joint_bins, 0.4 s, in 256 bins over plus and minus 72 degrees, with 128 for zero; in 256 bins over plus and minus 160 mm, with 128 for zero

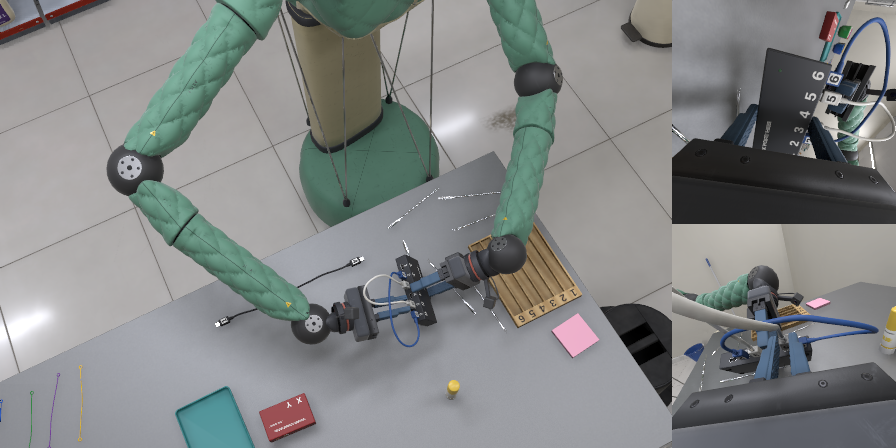R joints 41 71 -63 92 -11 48 -107, 752 -431 125, 35 92 -16, 93 -36 -3, 15. L joints 46 -1 -56 70 -86 66 24, 737 -361 72, -32 -84 -44, -14 -42 90, 70. Torso joints 836. Camera 1145 -765 1692, -37 19 -91, 57 82 -6

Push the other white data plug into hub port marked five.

128 126 127 126 127 129 129 0 128 128 128 128 128 128 128 138 128
